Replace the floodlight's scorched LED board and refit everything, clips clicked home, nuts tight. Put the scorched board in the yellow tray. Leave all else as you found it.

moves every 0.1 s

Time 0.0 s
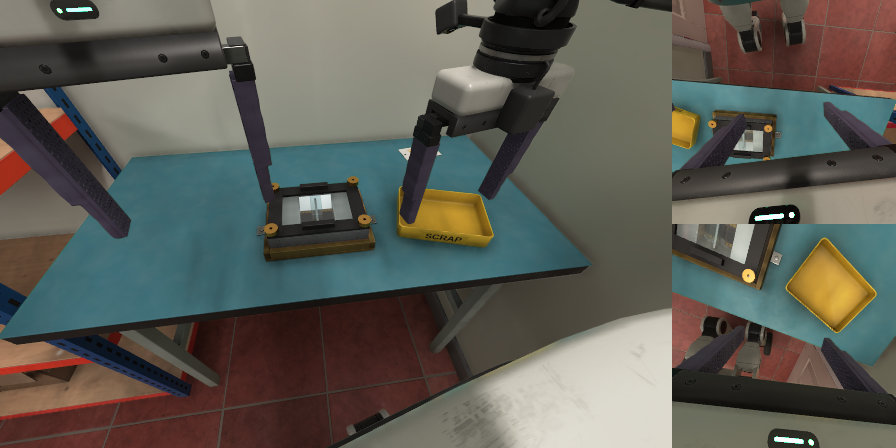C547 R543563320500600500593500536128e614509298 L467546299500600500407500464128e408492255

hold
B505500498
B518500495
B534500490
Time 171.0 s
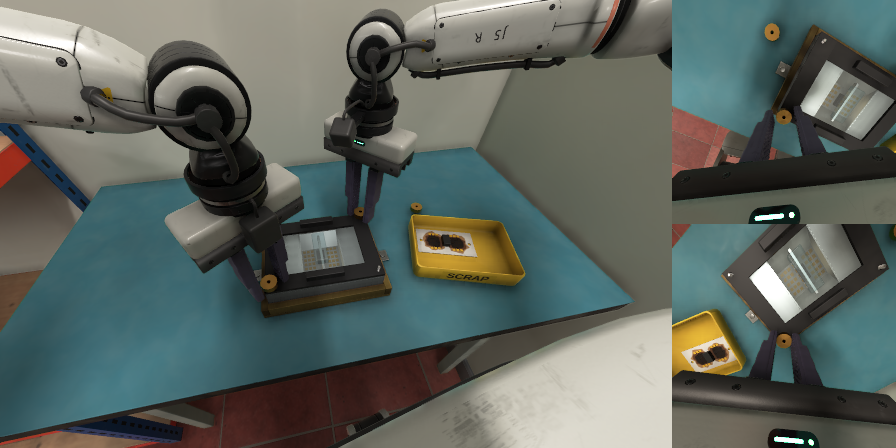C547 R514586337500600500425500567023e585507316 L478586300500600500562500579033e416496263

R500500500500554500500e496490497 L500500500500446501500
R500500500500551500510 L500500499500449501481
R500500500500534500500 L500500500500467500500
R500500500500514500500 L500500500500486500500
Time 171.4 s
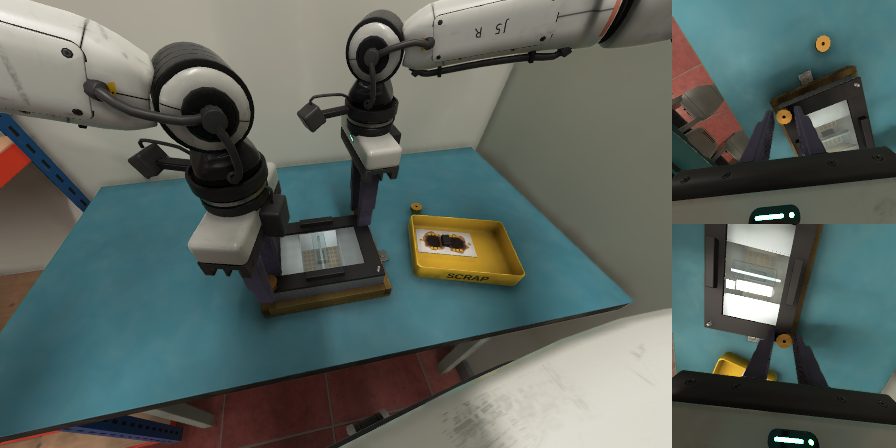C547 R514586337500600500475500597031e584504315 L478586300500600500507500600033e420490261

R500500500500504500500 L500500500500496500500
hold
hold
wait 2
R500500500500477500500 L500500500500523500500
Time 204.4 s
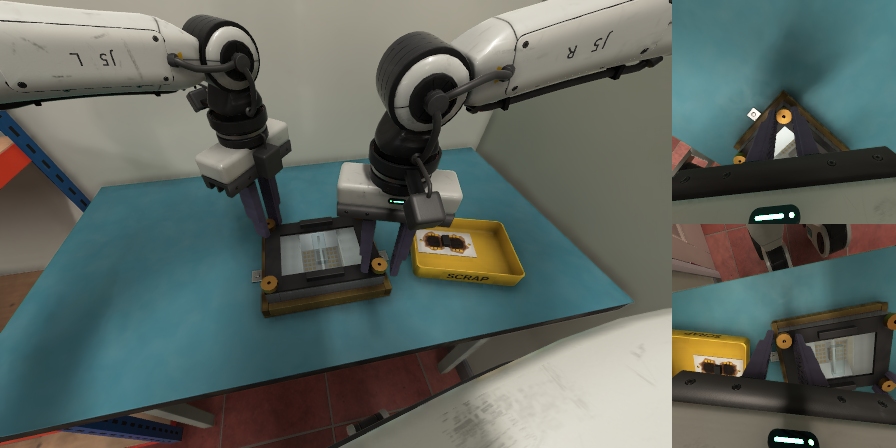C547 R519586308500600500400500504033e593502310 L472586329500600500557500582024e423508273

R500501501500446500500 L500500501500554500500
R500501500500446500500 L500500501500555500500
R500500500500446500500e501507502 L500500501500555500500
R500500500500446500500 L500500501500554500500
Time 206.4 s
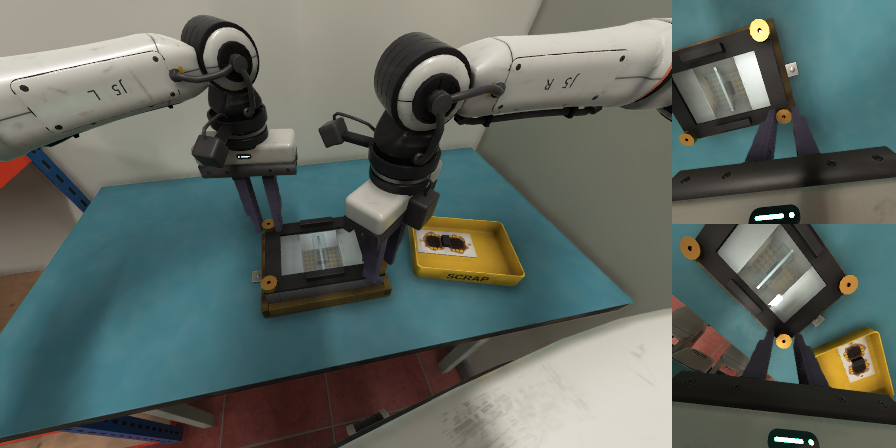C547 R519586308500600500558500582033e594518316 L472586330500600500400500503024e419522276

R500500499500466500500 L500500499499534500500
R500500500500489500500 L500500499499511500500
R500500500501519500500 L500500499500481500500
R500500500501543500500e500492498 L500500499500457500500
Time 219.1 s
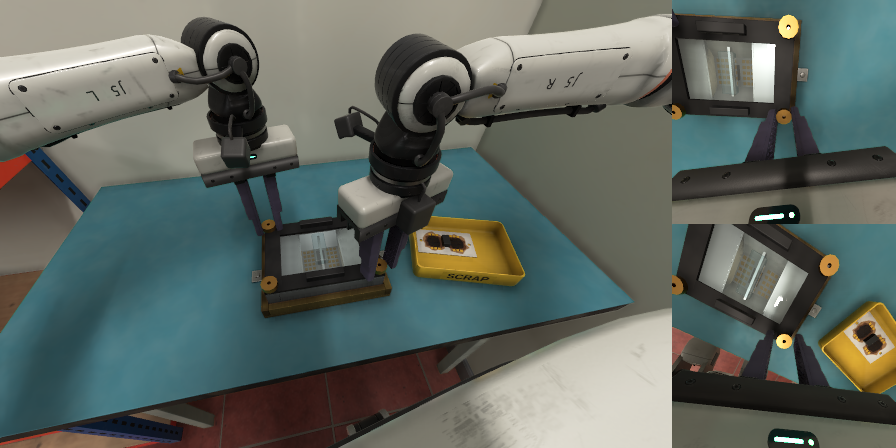C547 R519586308500600500580500560033e594517316 L472587329500600500404500472024e419522276

R501500500500446500500 L501500499500554500500
R500500500500449500480 L501500499500551500510
R500500500500466500500 L501500499500534500500
R500500500500489500500e498499500 L501500499500511500500
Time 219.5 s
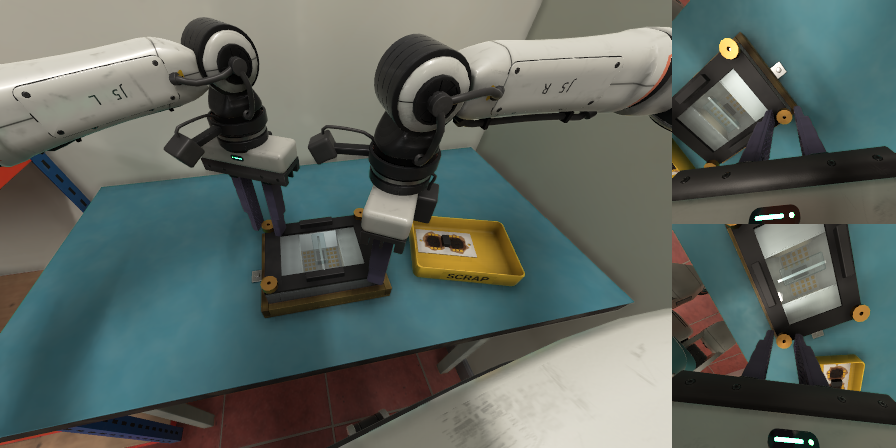C547 R519586308500600500531501595033e594520317 L472587329500600500405500532034e419524276

R500500500501519500500 L500500500500481500500
R500500500501543500500e499493498 L500500501500457500500
R500500500500553500500 L500500500500447500500
R500500500500554500500 L500500500500446500500e501493499
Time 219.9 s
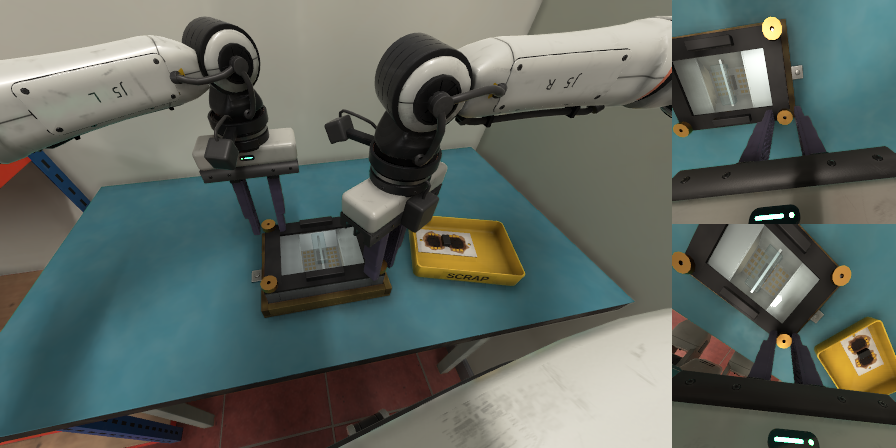C547 R519586308500600500581500558023e594518316 L472586329500600500405500470034e419523276

R500500500500554500500 L500500500500446500500
R500500500500555500500e500492498 L500500500500446500500
R500500500500555500500 L500500500500445500500
R500500500500554500500 L500500500500445500500
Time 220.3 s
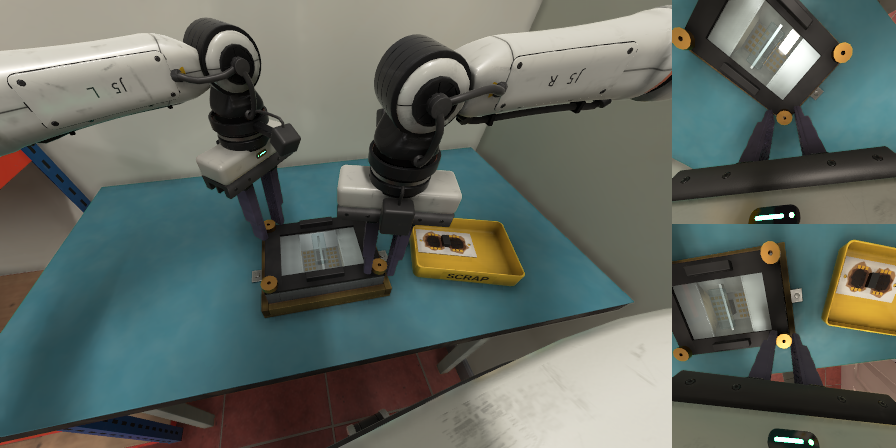C547 R519586308500600500598500480023e594515315 L472587329500600500458500409034e420520276

R500500500500554500500e500493498 L500500500500446500500
R500500500500555500500 L500500500500446500500
R500500500500555500500e500491497 L500500500500446500500
R500500500500554500500 L500500500500446500500
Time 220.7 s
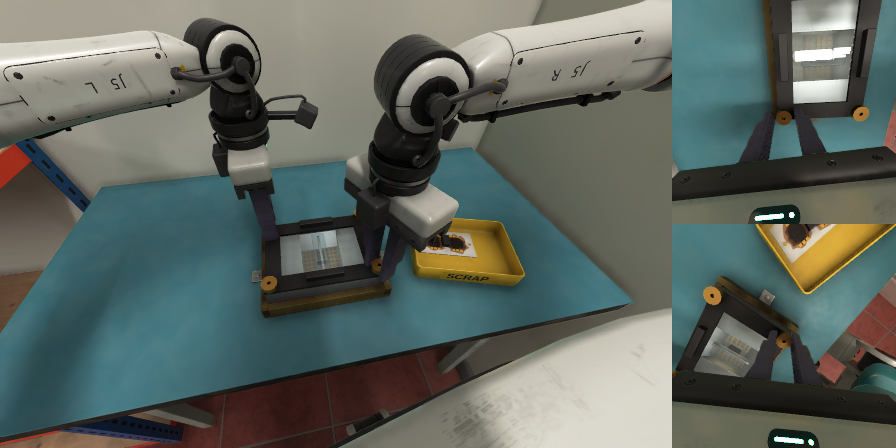C547 R519586308500600500551500414023e594512314 L472587329500600499537500407034e420518275

R500500500500554500500 L500499500500446500500e501492498
R500500500500554500500 L500500500501445500500
R500500500500554500500 L500500500501445500500
R500500500500555500500e500490496 L500500500500446500500
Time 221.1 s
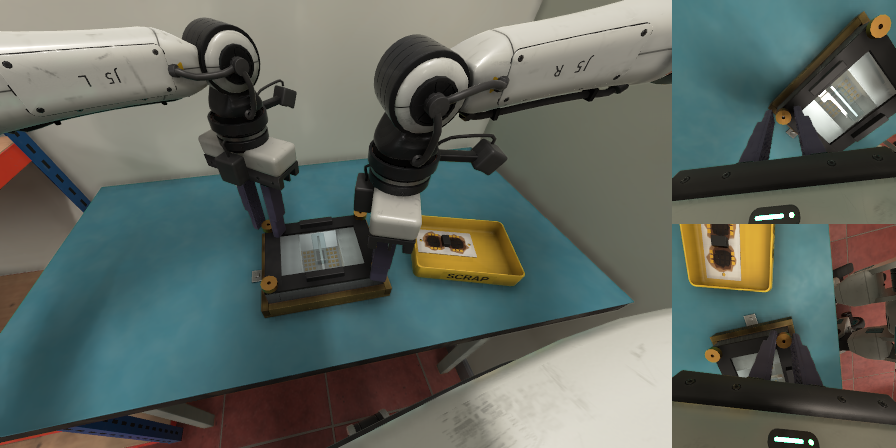C547 R519586308500600500482500402023e593510314 L472587329500600500590500456034e421515274

R500500500500555500500 L500500500500446500500
R500500500500554500500 L500500500500446500500
R500500500500554500500 L500500500500446500500e504490498
R500500500500554500500 L500500500500446500500
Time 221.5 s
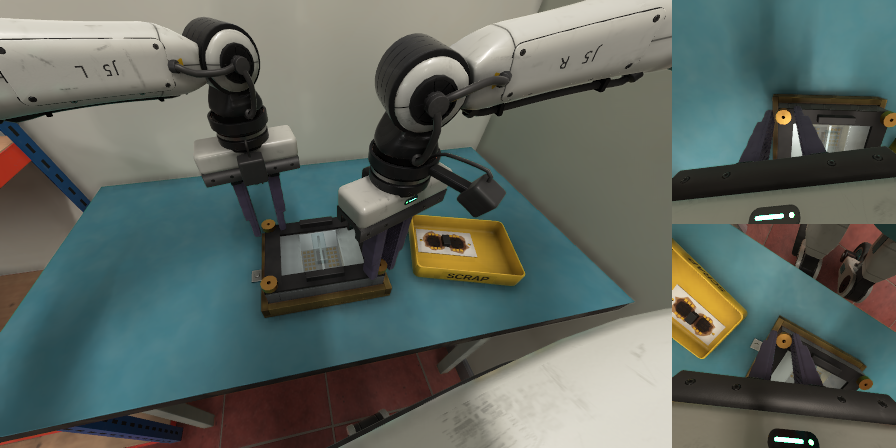C547 R519586308500600500410500456023e593506312 L472586329500600500589500545034e422511274

R500500500500554500500e498489496 L500499500500446500500
R500500500500555500500 L500500500500445500500
R500500500500555500500 L500500500500445500500
R500500500500554500500e497489495 L500500500500446500500
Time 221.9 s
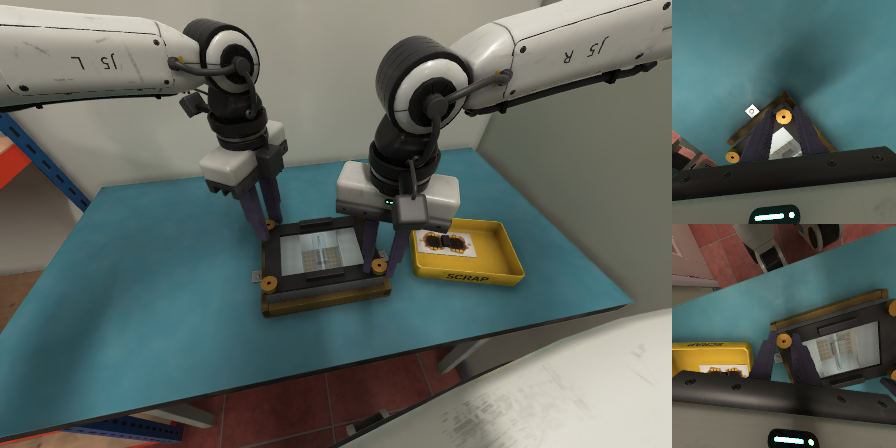C547 R519586308500600500407500536023e592502310 L472587329500600500527500596034e423508273

R500500500500554500500 L500500500500446500500
R500500500500551500510 L500500500500449500480
R500500500500534500500 L500500500499467500500
R500500500500514500500 L500500500499486500500
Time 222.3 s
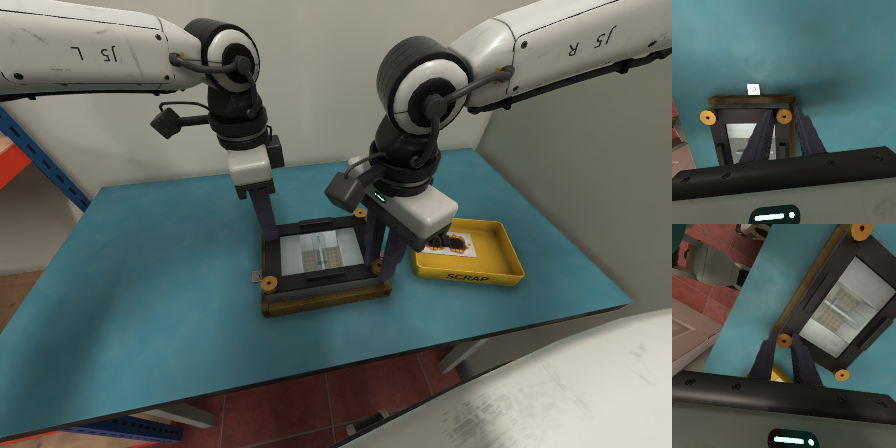C547 R519587308500600500444500583023e592498309 L472587329500600500467500594028e425504272

R500500500500504500500 L500500500500496500500
hold
hold
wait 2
R500500500500477500500 L500500500500521500500
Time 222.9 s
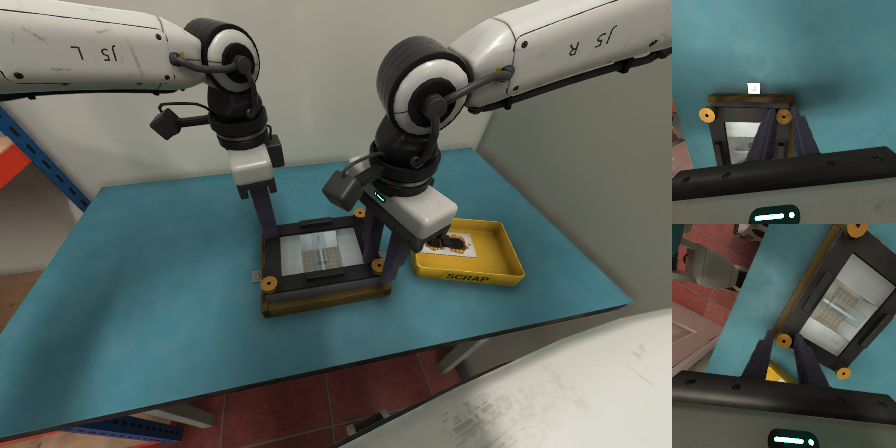C547 R519587308500600500446500584033e592498309 L472587329500600500465500594024e426504272

R500500500500454500500e501507503 L500500500500542500500
R500500500500446500500 L500500500500549500500
R500500500500446500500 L500500500500550500500
R500500500500446500500 L500500500500550500500
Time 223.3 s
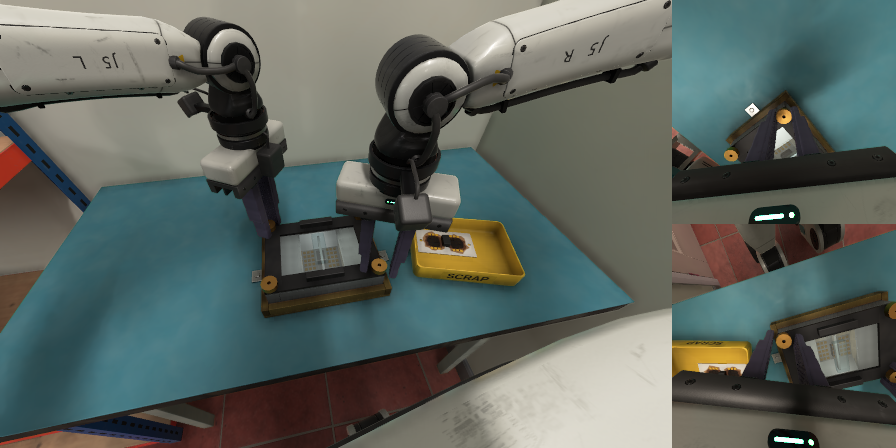C547 R519586308500600500403500524033e592502310 L472586329500600500533500594024e424508273

R500500500500446500500e501508504 L500500500500549500500
R500500500500445500500 L500500500500549500500
R500500500500445500500 L500500500500550500500
R500500500500446500500e502508503 L501500501500550499500
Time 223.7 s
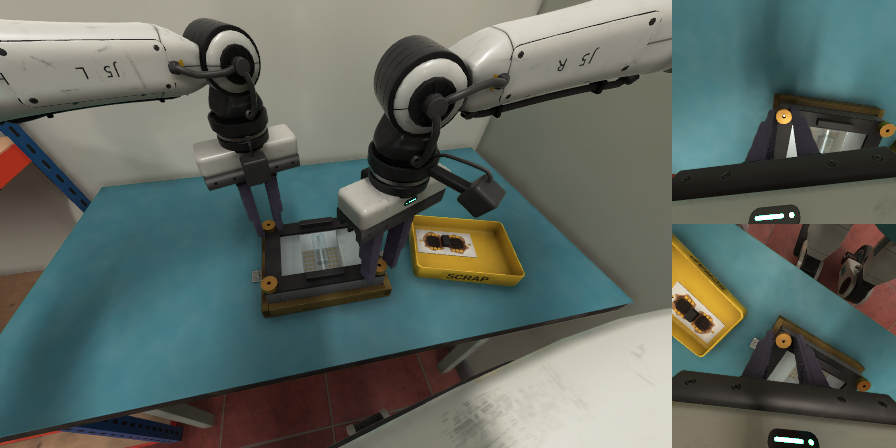C547 R519586308500600500423500436033e593506312 L472587329500600500593500537024e422512274

R500500500500446500500 L501500501500550499500
R500500500500446500500e502507502 L501500501500550500500
R501501500500446500500 L501500501500550500500e499505501
R500500500500446500500 L501500501500549499500
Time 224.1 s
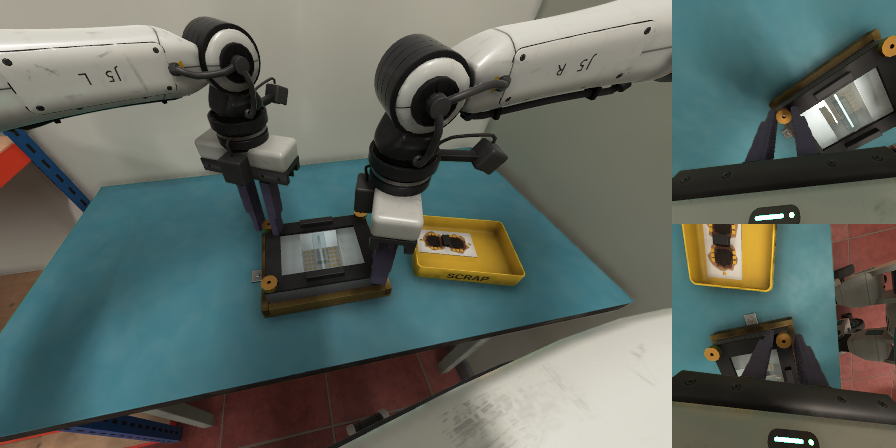C547 R519586308500600500484500401033e594509313 L472586329500600500596500472024e421515274

R500500500499445500500 L501500500500549499500
R500500500499445500500e501506502 L501500500500550499500
R500500500500446500500 L501500500500550499500
R500500500500446500500 L501500500500550499500
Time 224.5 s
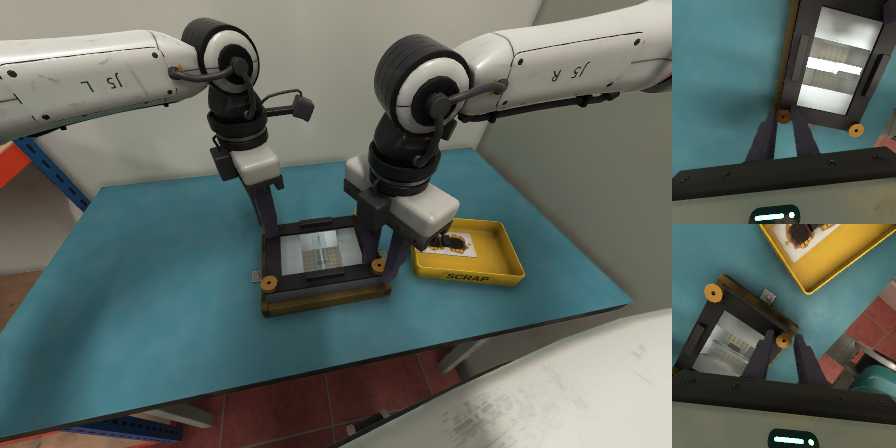C547 R519586308500600500570500428033e594512315 L472587329500600500543500410024e420517275

R500501500500446500500e500506502 L502500500500550500500
R500501500500446500500 L502500500499548500500
R500500500500446500500 L502500500499546499500
R500500500500446500500e500504501 L502500500499544499500
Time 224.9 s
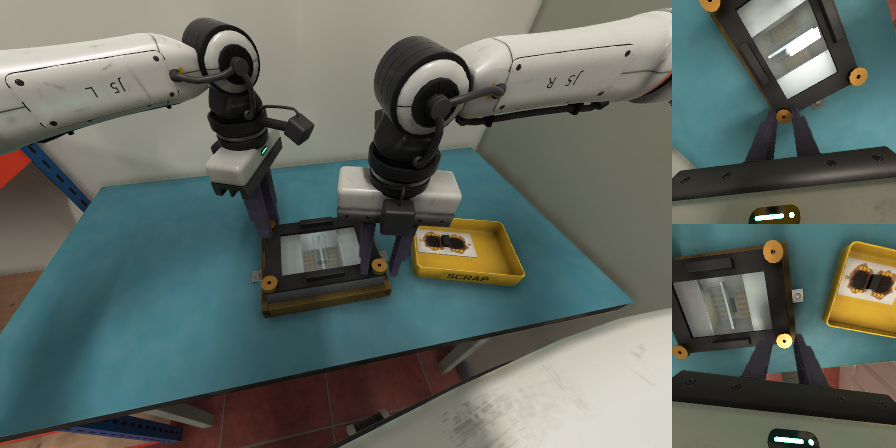C547 R519586308500600500600500502033e594516316 L472587329500600500473500404024e420520275

R500500500500445500500 L502500499499542500500
R500500500500445500500 L501500499500540500500e500500500
R501500500500446500500 L501500499500538500500
R500500500500446500500 L500500500500536500500
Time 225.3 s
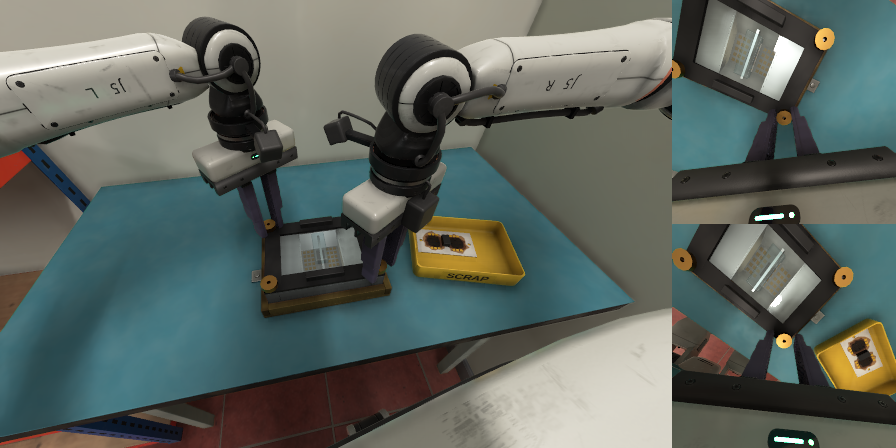C547 R519586308500600500566500575033e594518316 L472586329500600500424500435023e420521276

R500500500500449500480e499503501 L500500500500536500500
R500500500500467500500 L500500501500535500500
R500500500500486500500 L500500500500534500500
R500500500500496500500 L501500500500534500500
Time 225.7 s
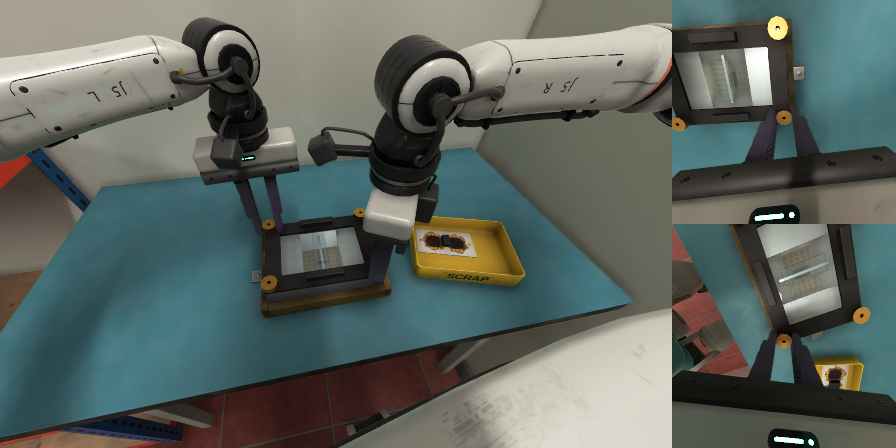C547 R519586308500600500530500595024e594519316 L472586329500600500404500474024e419522276

R500500500 L500500500500533500500
L501500500500532500500
L501500500500529500500
L501500500500519500500
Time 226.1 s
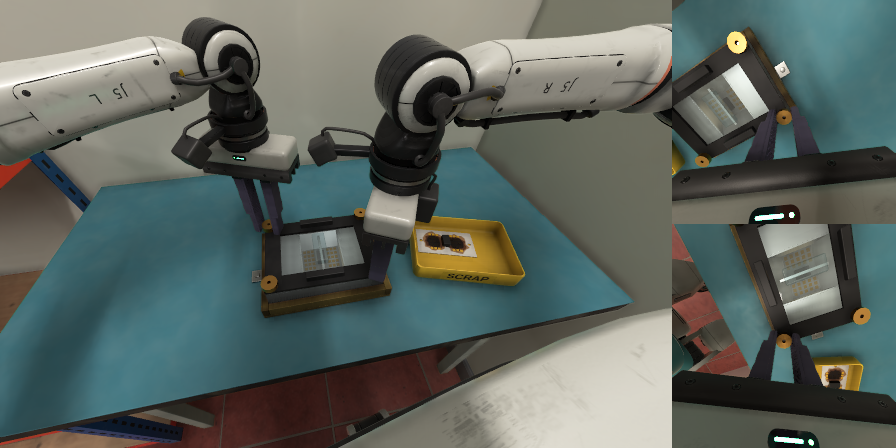C547 R519586308500600500529500596023e594520316 L472586329500600500402500519024e419523276

hold
hold
L501500500499501500512
hold
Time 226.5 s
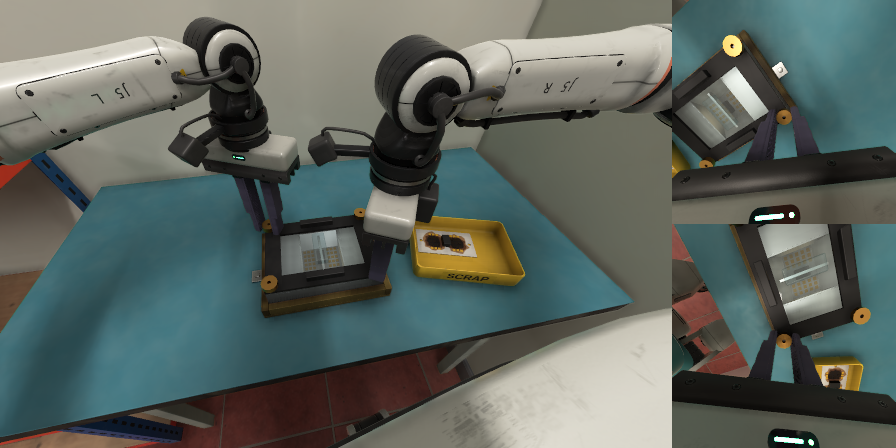C547 R519586308500600500530500596023e594520316 L472586329499600500403500525024e420523276

hold
hold
hold
hold
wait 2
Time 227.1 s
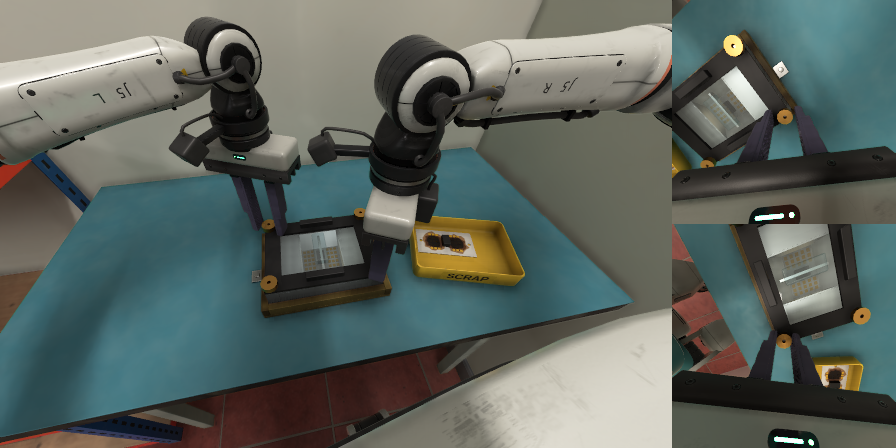C547 R519586308500600500530500596023e594520317 L472586329500600500403500526036e420523276

R500500500500503500500 L499499500
R500500500500521500500 L499493500
R500500500500540500500 L497486499
R500500500500548500500e499493498 L487482495500498500500
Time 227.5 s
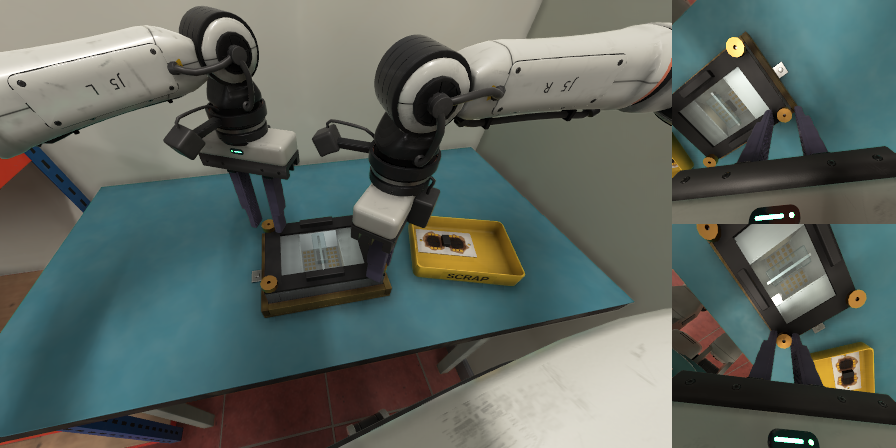C547 R519586308500600500557500582023e594519316 L472583329500600499403500526036e420522276

R500500500500549500500 L474482491501497500540
R500500500500550500500 L463487487500496500540
R500500500500550500500 L457493485500495500540
R500500500500549500500e499493498 L455497484500495500540
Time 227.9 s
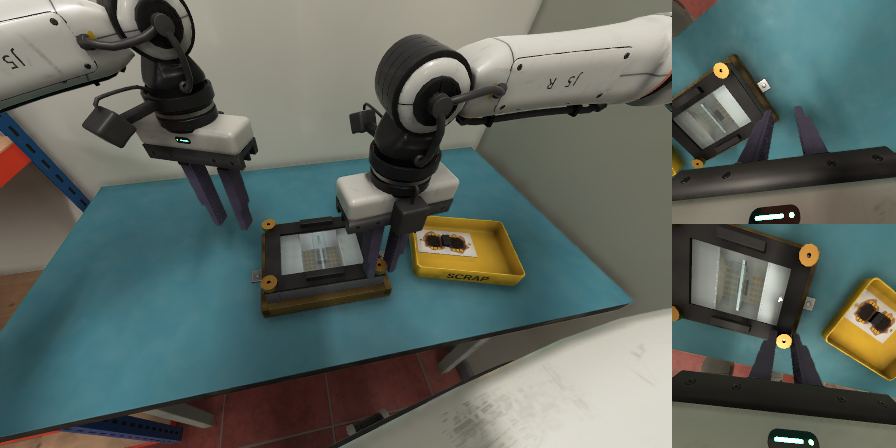C547 R519586308500600500598500520023e594517316 L457578324500600500402500520036e407520268

R500500500500549500500 L457499484499495500540
R500500500500550500500 L466499488499496500525
R500500500500550500500e499493498 L477500492499497500500e485498486
R500500500500550500500 L489500496
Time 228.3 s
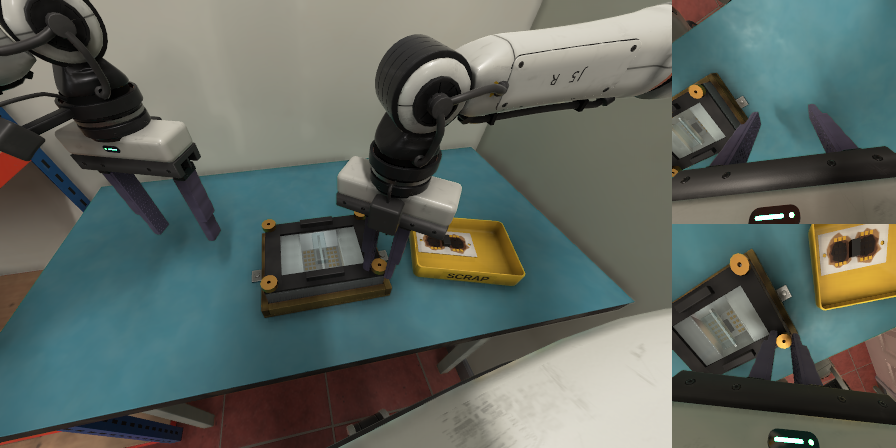C547 R519586308500600500585500448023e594514315 L442577318500600500401500514080e396520260

R500500500500550500500
R500500500500550500500e499492498 L500500500
R500500500500549500500
R500500500500549500500
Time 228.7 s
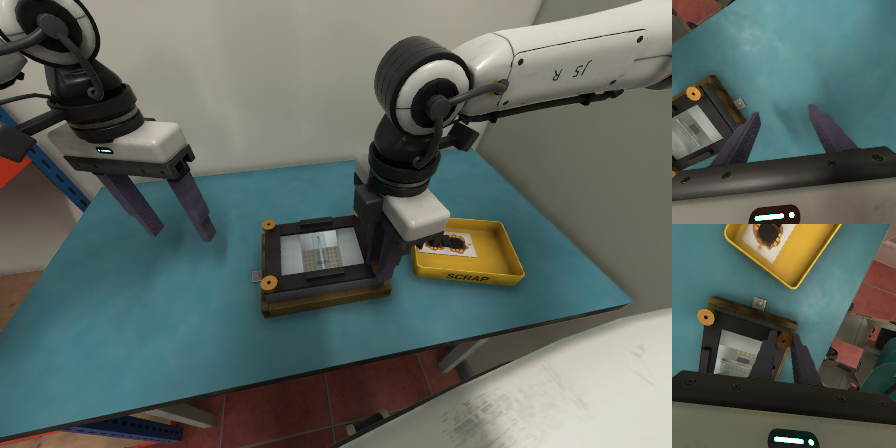C547 R519587308500600500535500406023e594511314 L441577318500600500401500514080e395520259

R500500500500550500500e499494498
R500500500500550500500
R500500500500550500500e499492497
R500500500500548500500
